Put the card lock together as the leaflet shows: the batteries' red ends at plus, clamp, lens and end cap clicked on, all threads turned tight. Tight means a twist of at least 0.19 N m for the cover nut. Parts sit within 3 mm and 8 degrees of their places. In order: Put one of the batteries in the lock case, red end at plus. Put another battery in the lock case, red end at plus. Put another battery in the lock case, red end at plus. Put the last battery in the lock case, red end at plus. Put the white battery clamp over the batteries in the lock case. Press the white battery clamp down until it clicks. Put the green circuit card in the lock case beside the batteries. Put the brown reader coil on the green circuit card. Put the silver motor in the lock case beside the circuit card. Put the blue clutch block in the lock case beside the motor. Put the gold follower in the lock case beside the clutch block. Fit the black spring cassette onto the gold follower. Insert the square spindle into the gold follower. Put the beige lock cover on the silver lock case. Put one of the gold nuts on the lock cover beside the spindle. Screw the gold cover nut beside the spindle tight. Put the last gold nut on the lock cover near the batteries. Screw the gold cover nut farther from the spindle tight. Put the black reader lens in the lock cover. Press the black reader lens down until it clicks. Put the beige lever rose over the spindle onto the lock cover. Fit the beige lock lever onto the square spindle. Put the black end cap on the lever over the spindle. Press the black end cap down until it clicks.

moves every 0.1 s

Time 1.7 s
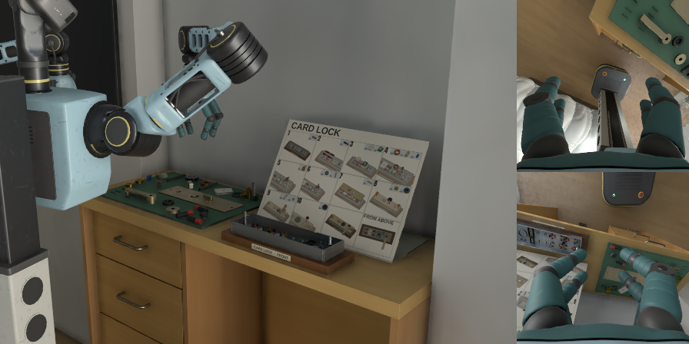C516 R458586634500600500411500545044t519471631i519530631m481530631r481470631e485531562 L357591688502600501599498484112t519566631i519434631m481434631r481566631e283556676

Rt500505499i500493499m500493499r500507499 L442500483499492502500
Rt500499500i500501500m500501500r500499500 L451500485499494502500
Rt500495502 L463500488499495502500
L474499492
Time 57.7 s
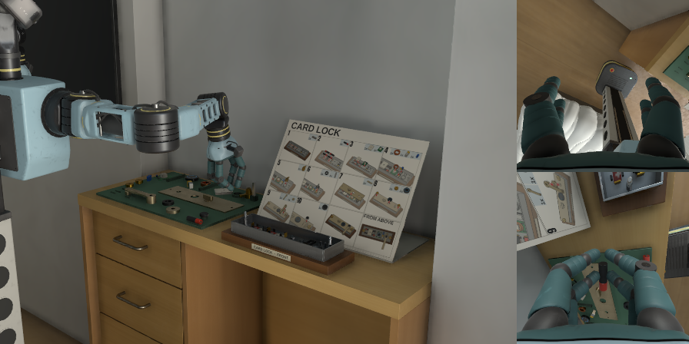C516 R479627657518597517423525441005t519489632i519510631m481512632r481488631e442573579 L310591746500600500598500482112t519566631i519434631m481434631r481566631e241567735

R550510433505487496500m500484493
R549513434506487496500
R545517438505488497500r500515493
R538521447504490497500e487505490
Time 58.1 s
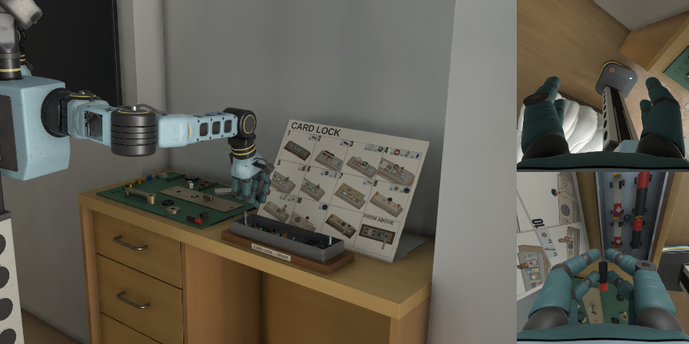C516 R495631637517595526433531432005t519489632i519510631m481512632r481488631e432572569 L310591746500600500598500482112t519566631i519434631m481434631r481566631e241567735

R528522460503493497500m500483493r500516493
R517520476502496498500m500483492
R508515488
R503510496m500482492
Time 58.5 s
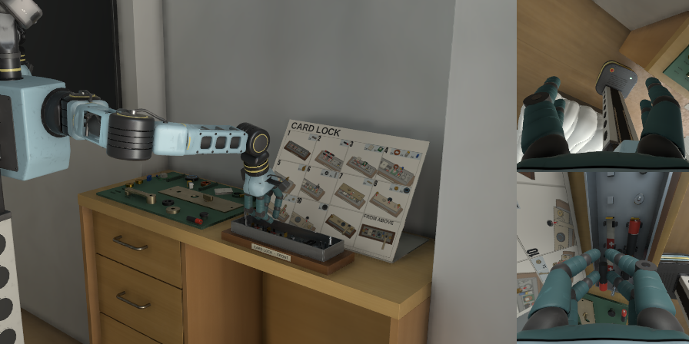C516 R501638629517594529437534430005t519489632i519510631m481512632r481488631e430574568 L310591746500600500598500482112t519566631i519434631m481434631r481566631e241567735

R500507499
R499505500m500482491r500517492
hold
R499502500m500481491
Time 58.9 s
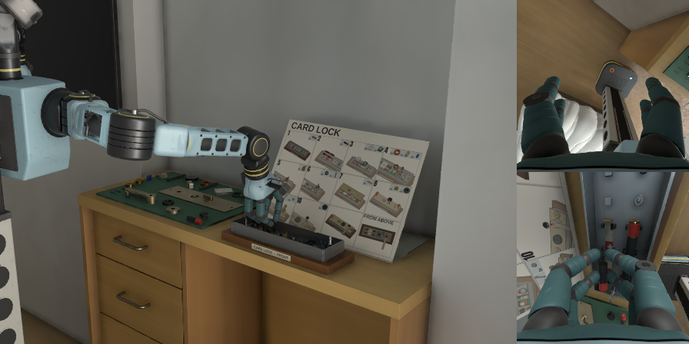C516 R501640629518594529437534430005t519489632i519510631m481512631r481488631e430574568 L310591746500600500598500482112t519566631i519434631m481434631r481566631e241567735

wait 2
Rm500481491
Rr500518492
Rm500480491
hold
Rm500480490r500518491
hold
R498499500r500519491
Rm500479490
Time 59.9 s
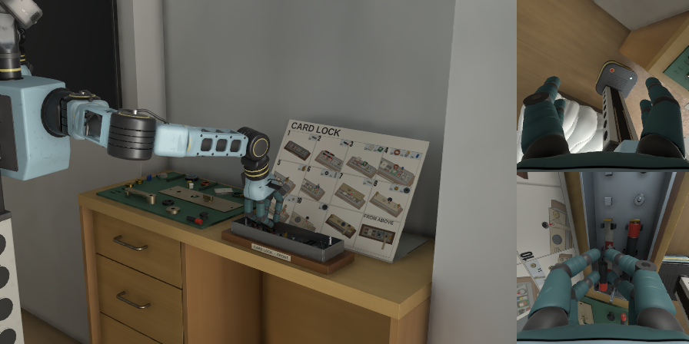C516 R501640629518594529437534430005t519489632i519510631m481512631r481488631e431574569 L310591746500600500598500482112t519566631i519434631m481434631r481566631e241567735

hold
hold
R498500499500499499500
R498502499m500479489r500520490
R497505499500498499500m500478489
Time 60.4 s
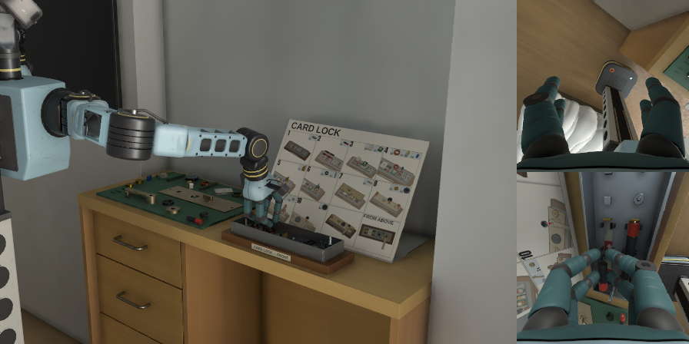C516 R501640629518594529438534429005t519489632i519510631m481512631r481488631e430574568 L310591746500600500598500482112t519566631i519434631m481434631r481566631e241567735

R498506499
R498506499
R499505499
hold
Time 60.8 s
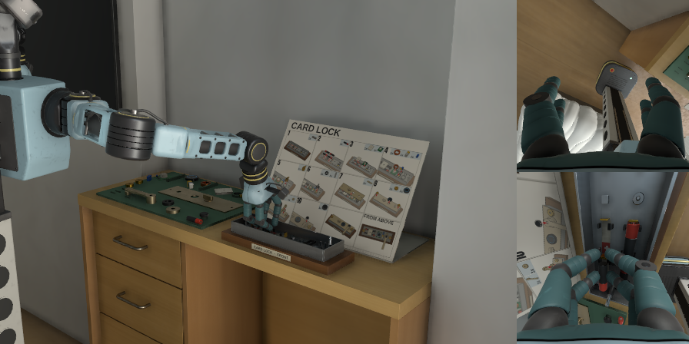C516 R500642629518594529439534429005t519489632i519510631m481512631r481488631e430574568 L310591746500600500598500482112t519566631i519434631m481434631r481566631e241567735

R500501499r500521490
R501500499i500501500m500477488
R502500498r500521489
Ri500502500
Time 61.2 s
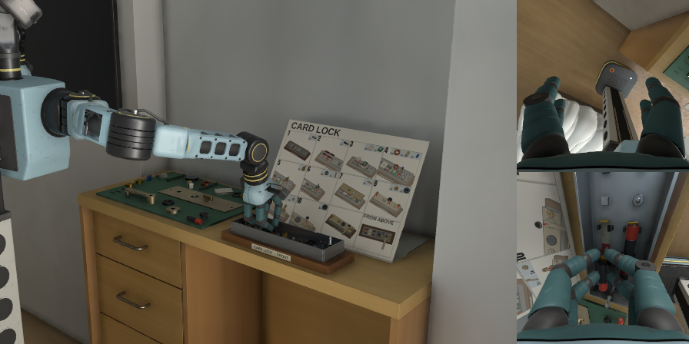C516 R501643628518594529439534429004t519489632i519509631m481512631r481488631e430574568 L310591746500600500598500482112t519566631i519434631m481434631r481566631e241567735

R500500499499501499500
R499500500498502497500
R498499501497502496500i500502501m500476488
R498499501497502496500i500503501r500522489
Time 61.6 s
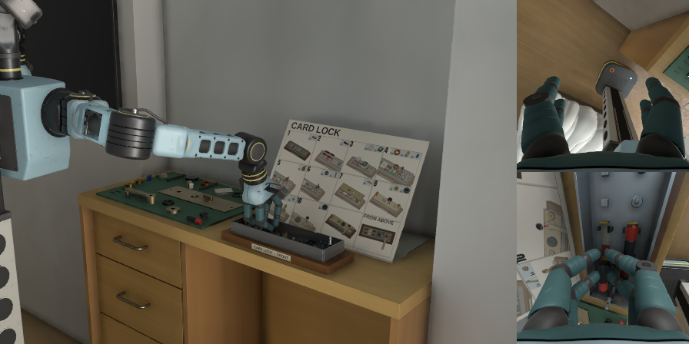C516 R501643628521594527439534429005t519489632i519510631m481512631r481488631e430573568 L310591746500600500598500482112t519566631i519434631m481434631r481566631e241567735

R497499501497502496500m500476487
hold
Ri500502501
R499499500499500499500i500500501
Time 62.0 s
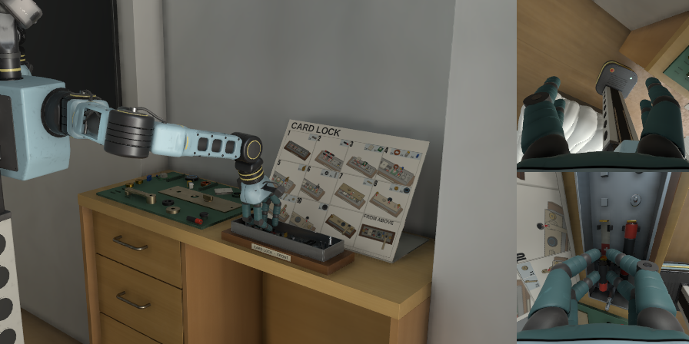C516 R501643628524594524439534429007t519489632i519512631m481512631r481488631e430573568 L310591746500600500598500482112t519566631i519434631m481434631r481566631e241567735

Ri500499500m500475487r500522488
hold
Rr500523488
Rt500494500i500505500m500481489r500516490
Rm500482489
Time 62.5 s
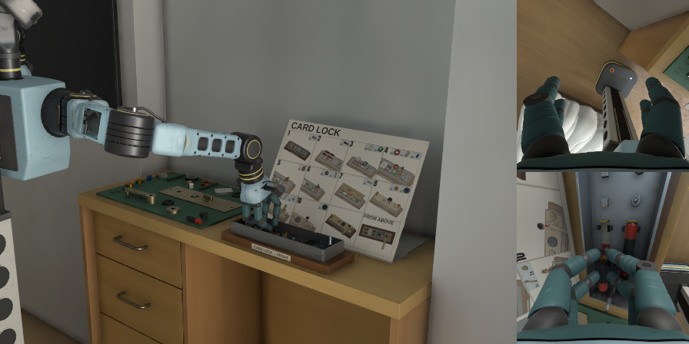C516 R501643629525594524439534429008t519488632i519512631m481512631r481488631e430572568 L310591746500600500598500482112t519566631i519434631m481434631r481566631e241567735

Ri500505500m500483489r500515490
Rm500485490r500515491
Rm500486491r500514492
Rm500487492
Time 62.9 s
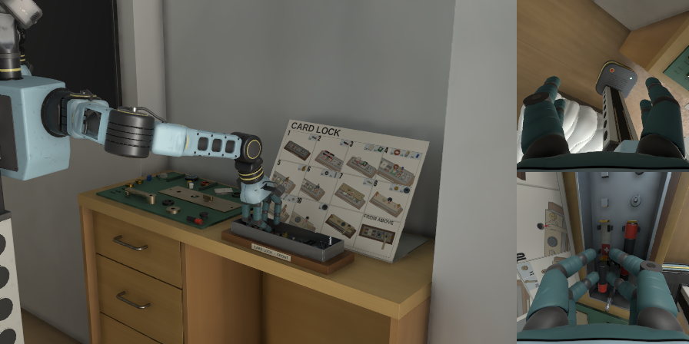C516 R501643628525594524439534429017t519483632i519516631m481511629r481487629e430572568 L310591746500600500598500482112t519566631i519434631m481434631r481566631e241567735

R499497500m500487493r500513494
R498494499m500488494r500512495
R496487497m500489495r500511495
R494480494r500511496
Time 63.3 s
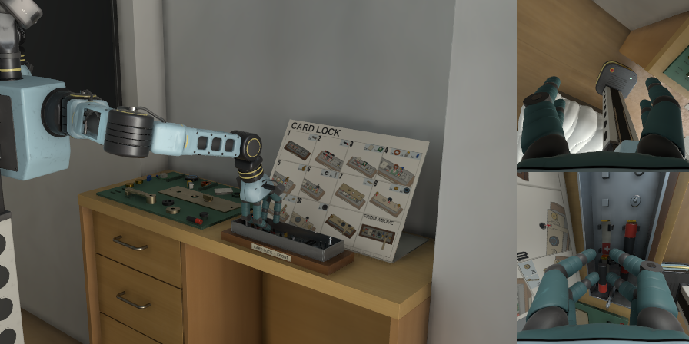C516 R500641628525594524439534429017t519483632i519517631m481512628r481487629e429572568 L310591746500600500598500482112t519566631i519434631m481434631r481566631e241567735

R493478493m500490496r500510496e489502493
R494483495m500491497r500509497e493502496
Rm500492498r500509497
Rm500493498r500508498
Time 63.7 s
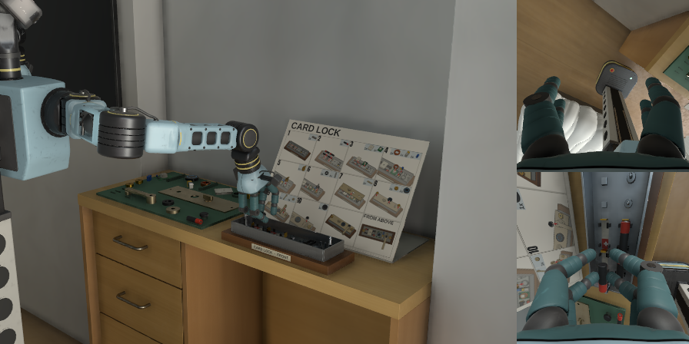C516 R499636627525594524439534429017t519483632i519517631m481512629r481487629e426572566 L310591746500600500598500482112t519566631i519434631m481434631r481566631e241567735

Rm500494498
Rm500494498r500507498
Rm500495498r500506498
Rm500496499r500505499
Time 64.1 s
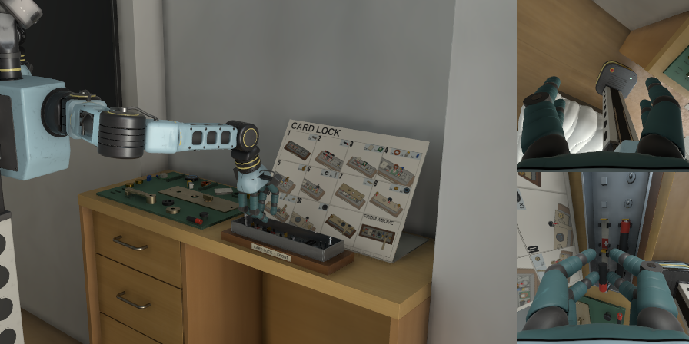C516 R499635627525594524439534429017t519483632i519517631m481513630r481487630e426572566 L310591746500600500598500482112t519566631i519434631m481434631r481566631e241567735

R500500500r500504499
R501505501m500497500
R502511503r500503499
R503515503m500498500r500502499
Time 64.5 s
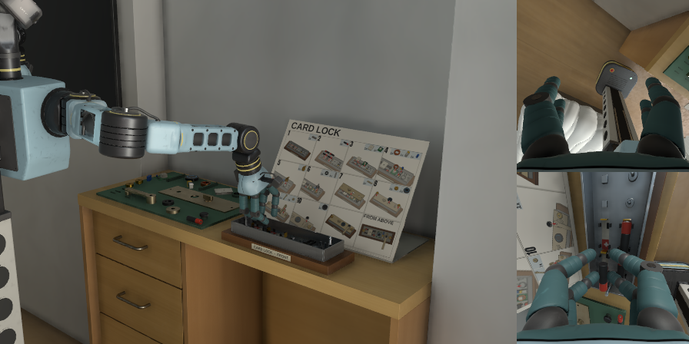C516 R499638627525594524439534429017t519483632i519517631m481513631r481487630e427572566 L310591746500600500598500482112t519566631i519434631m481434631r481566631e241567735

R503515503m500498499r500501499
R503513502m500499499
R502509503r500500499
R501506502m500500499r500499500
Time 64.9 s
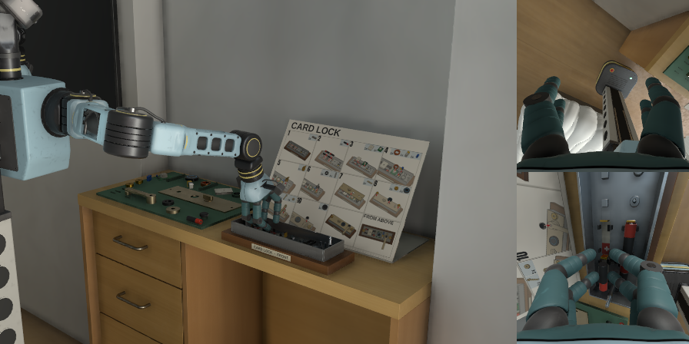C516 R500642628525594524439534429017t519483632i519517631m481514630r481486630e429573568 L310591746500600500598500482112t519566631i519434631m481434631r481566631e241567735

R500504501t500499500i500501500m500502500r500498501
Rr500497501
Rm500504501r500496501
hold
Rt500498500
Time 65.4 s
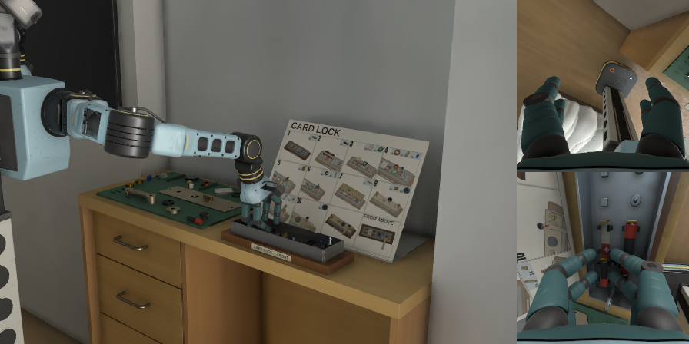C516 R500643628525594524439534429018t519483631i519517631m481516631r481483631e430573568 L310591746500600500598500482112t519566631i519434631m481434631r481566631e241567735

R499496499
R497491498
R495483496
R493477494
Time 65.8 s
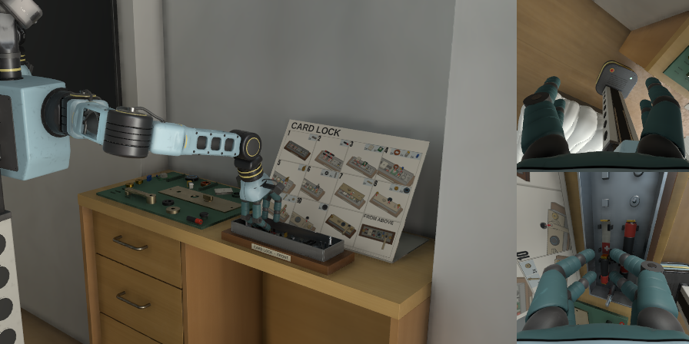C516 R500641628525594524439534429020t519481631i519517631m481517631r481482631e429572567 L310591746500600500598500482112t519566631i519434631m481434631r481566631e241567735

R494480494t500501500
R496487496
R498494498
hold
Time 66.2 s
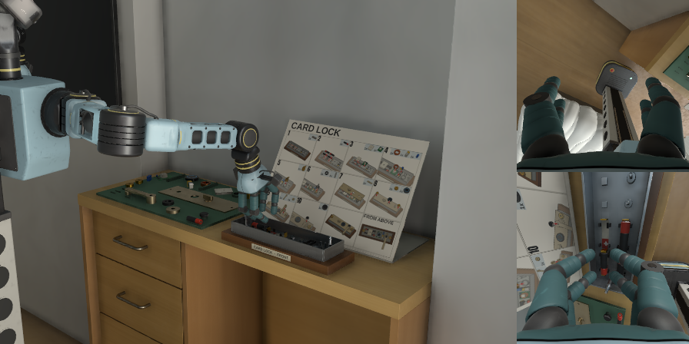C516 R499635627525594524439534429019t519482631i519517631m481517631r481482631e426572566 L310591746500600500598500482112t519566631i519434631m481434631r481566631e241567735

hold
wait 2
Re502492502
Re502481503
Re504471506
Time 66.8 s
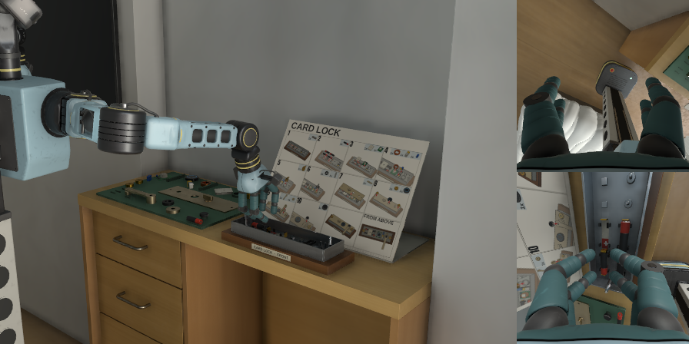C516 R499635627525594524439534429019t519482631i519517631m481517631r481482631e427569566 L310591746500600500598500482112t519566631i519434631m481434631r481566631e241567735

Re504466508
Re505463511
Re505466512
Re505466514
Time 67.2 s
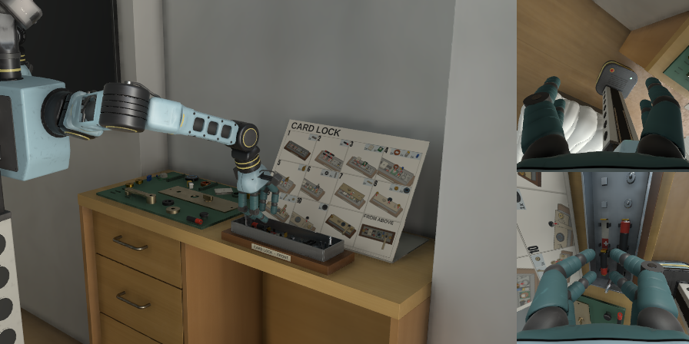C516 R499635627525594524439534429019t519482631i519517631m481517631r481482631e428558569 L310591746500600500598500482112t519566631i519434631m481434631r481566631e241567735

Re505466516
Rt500502500i500498500m500499500r500501500e505466519
R494497502500506500500t500503499i500495498m500496499r500504499
R487493504498516500500t500509497i500486495m500487496r500513496
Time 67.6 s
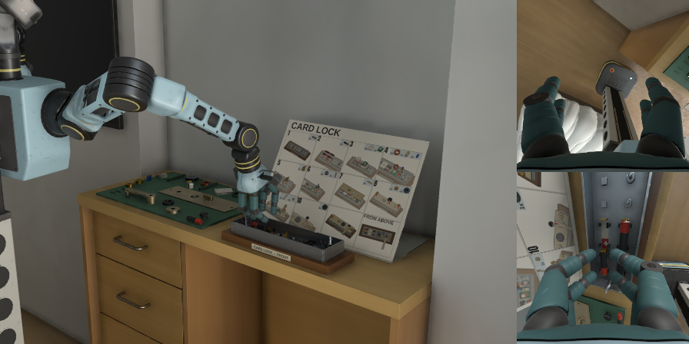C516 R498635627525594523438534429017t519484631i519516631m481517631r481483631e430547575 L310591746500600500598500482112t519566631i519434631m481434631r481566631e241567735

R478490507497529501500t500504499i500494498m500495499r500505499
R470490510495540502500t500508497i500488495m500489495r500512495
R465493513495548504500t500497501i500506502m500505502r500495502e503467528
R464495515495552505500t500496502i500507503e508476528
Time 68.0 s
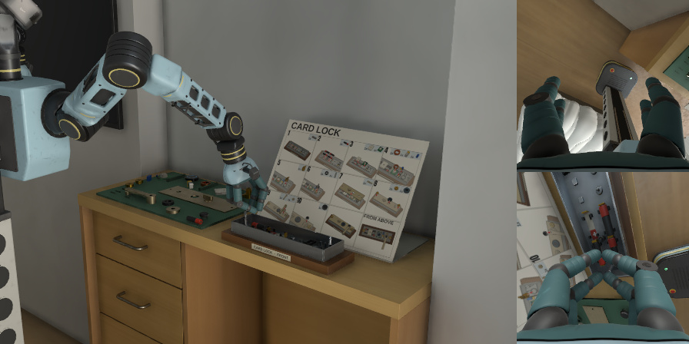C516 R490632629529595508415530457000t519491629i519506627m481508628r481492628e428536582 L310591746500600500598500482112t519566631i519434631m481434631r481566631e241567735

R465497515496554505500r500493503
R467498515496554505500
R468498516497554506500
R469498517498554507500
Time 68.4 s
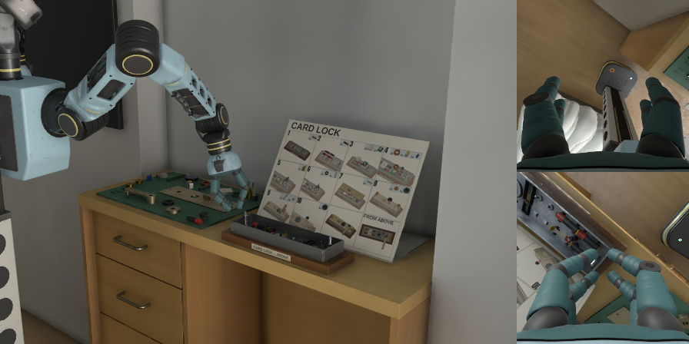C516 R479632634523597487404524512013t519485631i519514631m481514631r481486631e433532590 L310591746500600500598500482112t519566631i519434631m481434631r481566631e241567735

R470499518499554508500
R471499518500554508500
R472500519501554508500
R473501519502554507500
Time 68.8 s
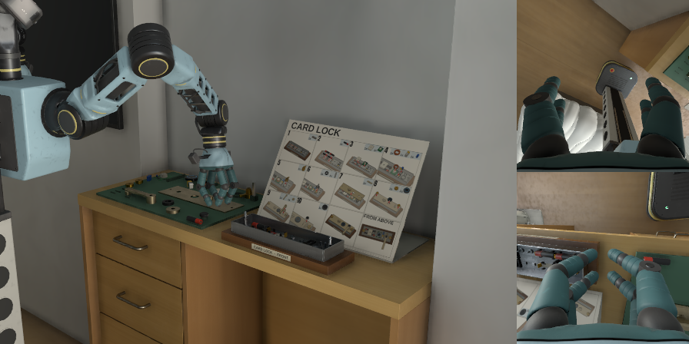C516 R469631640504597478426518565013t519485631i519515631m481514631r481486631e439534596 L310591746500600500598500482112t519566631i519434631m481434631r481566631e241567735

R474501520504555507500
R475501520505555507500e504499508
R477502521506555506500
R478503522506554505500
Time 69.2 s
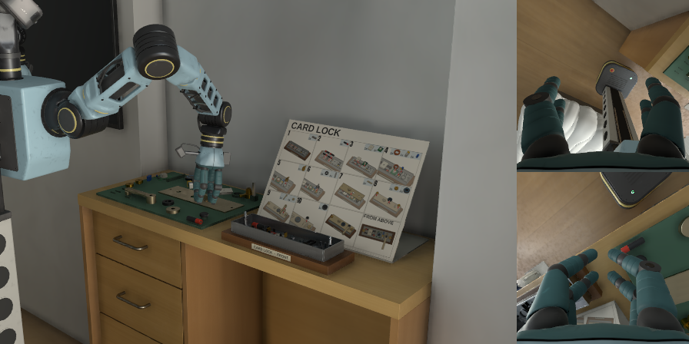C516 R460632646486598485476511596014t519485631i519515631m481514631r481486631e440534598 L310591746500600500598500482112t519566631i519434631m481434631r481566631e241567735

R479504524507554504500
R479505524508554503500e493491503
R481506523508551503500e488478518
R484507520507545502500e484468534
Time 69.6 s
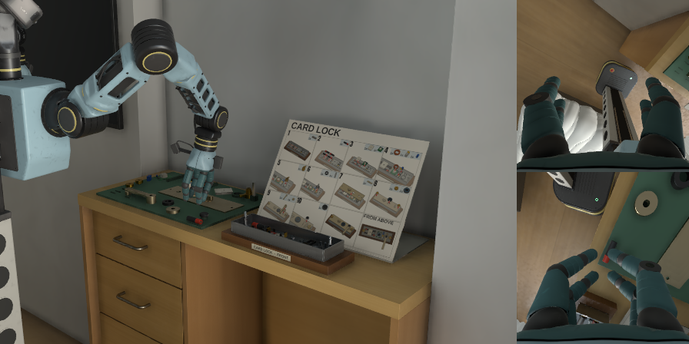C516 R453634654478598503534505594014t519485631i519515631m481514631r481486631e439531601 L310591746500600500598500482112t519566631i519434631m481434631r481566631e241567735

R489507516506535500500e486471538
R494508511504525499500e491481530
R497508506503515499500e496491518
R500507502e500498509
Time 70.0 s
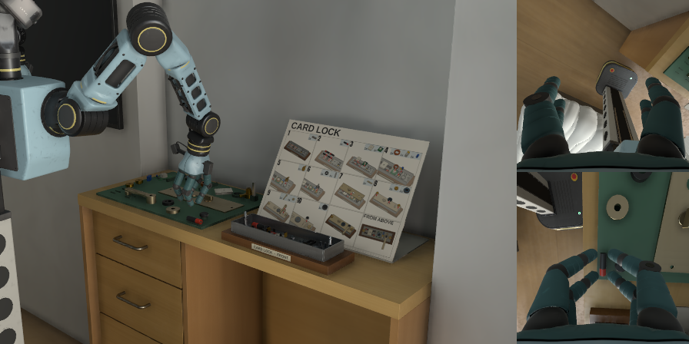C516 R450637659481597514563501578014t519485631i519515631m481514631r481486631e435523612 L310591746500600500598500482112t519566631i519434631m481434631r481566631e241567735

R500505500e502501504
Re502502502
R500502500
hold
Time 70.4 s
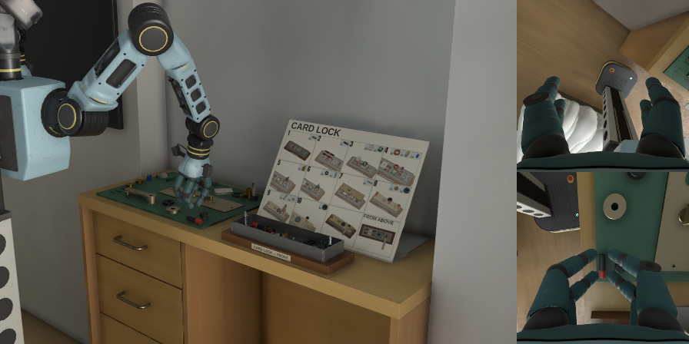C516 R450638660482597515565500576014t519485631i519515631m481514631r481486631e436523613 L310591746500600500598500482112t519566631i519434631m481434631r481566631e241567735

R500500499
hold
hold
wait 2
R499507499t500505500i500495500m500496500r500504500
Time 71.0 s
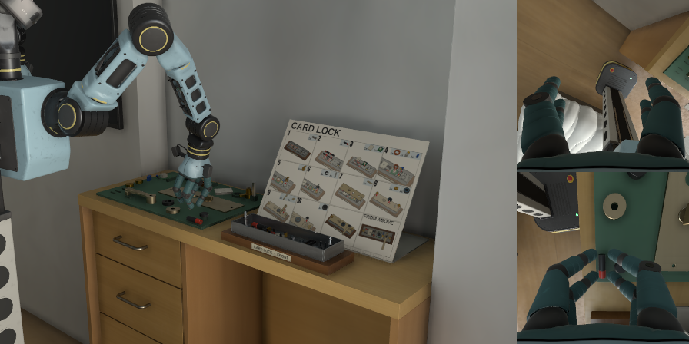C516 R450638659482597515565500576014t519485631i519515631m481514631r481486631e436523613 L310591746500600500598500482112t519566631i519434631m481434631r481566631e241567735

R498513498
R498518498m500496500r500504500
R498517498t500504499i500495499m500496499r500504499
R499514498t500507497i500490496m500490496r500510496
